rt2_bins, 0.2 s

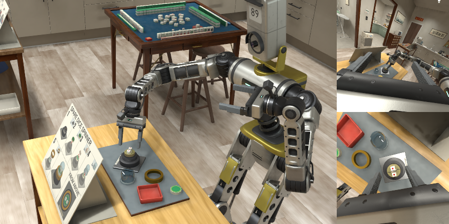R 541 -234 108, 23 19 -96, 64 -77 0, 68. L 399 171 467, 44 -90 -7, -89 -44 13, 110. Base. Camera 1347 1124 1155, -52 -70 -49, -81 58 3

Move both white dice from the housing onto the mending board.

0 128 128 119 128 128 130 190 128 128 128 128 128 128 0 128 128 128
